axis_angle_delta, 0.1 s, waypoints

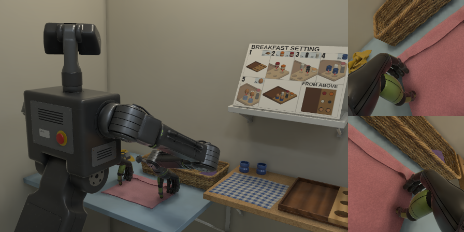R 465 -67 17, 0 1 -100, 100 3 0, 45, tips 15 16 125, 21 76 126, 4 77 125, -12 77 122, -28 79 110. L 457 169 17, -1 0 -100, -100 -3 1, 45, tips 15 -16 124, 21 -76 126, 4 -76 125, -12 -77 122, -28 -79 109. Base. Camera -708 -872 707, 81 53 -23, 55 -83 2

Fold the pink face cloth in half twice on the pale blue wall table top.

right position: 0.0 0.0 -0.4; rotation: -0.43 0.70 0.56 0.9; gripper: 4.6; thumb: 0.1 0.1 0.0; index: 0.1 0.2 0.0; middle: 0.1 0.1 0.1; ring: 0.0 0.1 0.0; little: 0.0 0.0 0.0
left position: -0.4 -0.1 0.8; rotation: 0.00 0.99 -0.12 0.5; gripper: 4.6; thumb: 0.0 0.0 0.0; index: 0.0 -0.1 0.0; middle: 0.0 -0.2 0.1; little: 0.0 0.1 0.0
base: 0.0 0.0 0.0
